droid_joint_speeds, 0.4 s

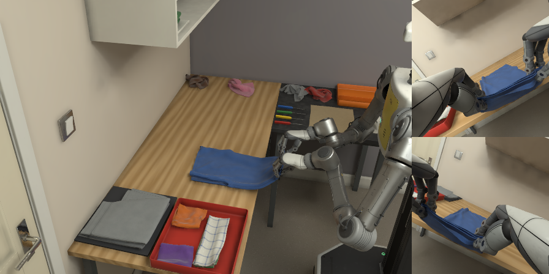R joints 8 26 -52 128 -26 -70 67, 508 -75 112, 40 22 -89, 91 -1 41, 0, tips 17 39 135, 26 54 136, 7 55 137, -11 52 132. L joints 20 35 -64 129 -25 -78 79, 508 75 116, 40 -17 -90, -91 2 -41, 0, tips 17 -41 135, 26 -56 136, 9 -58 137, -11 -51 132. Torso joints 755. Base. Camera 464 1565 1195, 21 -82 -53, -97 -24 0

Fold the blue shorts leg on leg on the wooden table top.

[0.01, 0.00, 0.01, -0.02, 0.02, 0.01, 0.00, 1.00, 0.000, 0.000, 0.000, 0.000, 0.000, 0.000, 0.000, 0.000, 0.000, 0.000, 0.000, 0.000, 0.01, 0.00, 0.01, -0.02, 0.02, 0.01, 0.00, 1.00, 0.000, 0.000, 0.000, 0.000, 0.000, 0.000, 0.000, 0.000, 0.000, 0.000, 0.000, 0.000, 0.000, -0.131, 0.003, 0.000]
